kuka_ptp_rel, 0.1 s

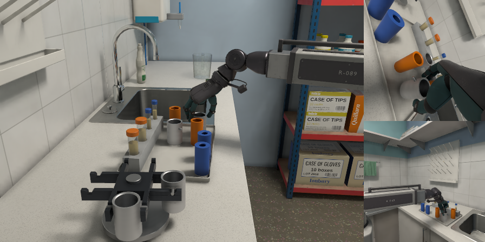R joints 23 90 44 18 -53 -58, 651 -214 78, 12 -30 -95, 93 38 -1, 60, tips 15 10 122, 24 85 123, 6 85 123, -9 32 78, -18 33 70. Torso joints 680. Base. Camera 691 819 465, 2 -93 -37, -100 -2 0

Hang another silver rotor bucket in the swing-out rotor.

GRIP(51.4)
SET_thumb({thumb_x 0.0, thumb_y 3.0, thumb_z 0.0})
SET_index({index_x 0.0, index_y -3.0, index_z 0.0})
SET_middle({middle_x 0.0, middle_y -3.0, middle_z 0.0})
